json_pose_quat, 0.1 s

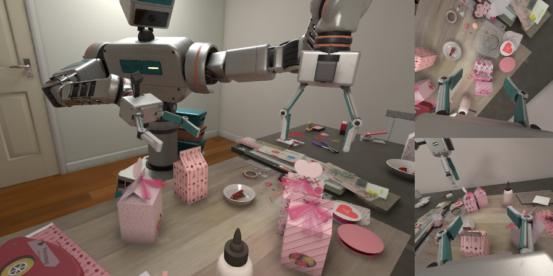R 560 400 942, 24 91 -34, 97 -26 0, 118. L 506 701 971, 1 0 -100, 13 99 0, 110. Camera 1026 664 1133, -87 -35 -33, -38 92 3
{"right": {"position": [0.560, 0.400, 0.942], "rotation": [0.349, -0.651, -0.499, -0.454], "gripper": 0.118}, "left": {"position": [0.506, 0.701, 0.971], "rotation": [0.003, 0.065, 0.998, 0.000], "gripper": 0.110}}

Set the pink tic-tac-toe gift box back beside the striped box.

{"right": {"position": [0.559, 0.400, 0.943], "rotation": [0.349, -0.651, -0.498, -0.454]}, "left": {"position": [0.505, 0.701, 0.980], "rotation": [0.000, 0.065, 0.998, 0.000]}}
